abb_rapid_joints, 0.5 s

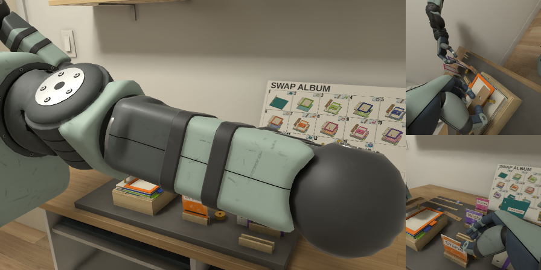R joints 123 99 38 137 24 8 -50, 383 -211 127, 3 68 -73, 100 -1 3, 13, tips 13 26 105, 18 52 106, 3 52 105, -10 53 102. L joints 124 24 36 119 4 -8 -96, 402 28 111, 12 -3 -99, 7 100 -2, 9, tips 15 -23 91, 15 -54 92, 5 -37 56, -8 -35 51. Torso joints 710. Base. Camera -209 -526 470, 83 45 -33, 47 -88 -3
T_ROB_R: MoveAbsJ [123.3,99.0,38.1,136.8,24.0,8.1,-49.9], vmax, fine, tool0;
T_ROB_R: g_MoveTo 13.5;
T_ROB_R: Set_thumb [12.8,26.3,104.8];
T_ROB_R: Set_index [17.6,52.4,105.5];
T_ROB_R: Set_middle [3.4,52.5,105.5];
T_ROB_R: Set_ring [-10.4,52.9,102.1];
T_ROB_L: MoveAbsJ [123.7,24.5,35.7,119.5,3.6,-8.2,-95.9], vmax, fine, tool0;
T_ROB_L: g_MoveTo 9.3;
T_ROB_L: Set_thumb [14.7,-23.5,90.7];
T_ROB_L: Set_index [14.5,-53.5,92.4];
T_ROB_L: Set_middle [5.0,-37.3,56.2];
T_ROB_L: Set_ring [-8.2,-35.2,50.7];
Set_torso [709.7];
Set_base [0.0,0.0,0.0];

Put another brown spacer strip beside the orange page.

T_ROB_R: MoveAbsJ [122.5,100.3,36.9,137.2,21.8,8.6,-53.1], vmax, fine, tool0;
T_ROB_R: g_MoveTo 13.3;
T_ROB_R: Set_thumb [13.1,26.7,104.7];
T_ROB_R: Set_index [17.7,52.3,105.5];
T_ROB_R: Set_middle [3.4,51.9,105.5];
T_ROB_R: Set_ring [-10.3,52.9,101.9];
T_ROB_L: MoveAbsJ [123.7,24.4,35.7,119.4,3.6,-8.2,-95.9], vmax, fine, tool0;
T_ROB_L: g_MoveTo 5.4;
T_ROB_L: Set_thumb [13.9,-25.5,89.5];
T_ROB_L: Set_index [14.8,-49.7,90.9];
T_ROB_L: Set_middle [5.0,-37.3,56.3];
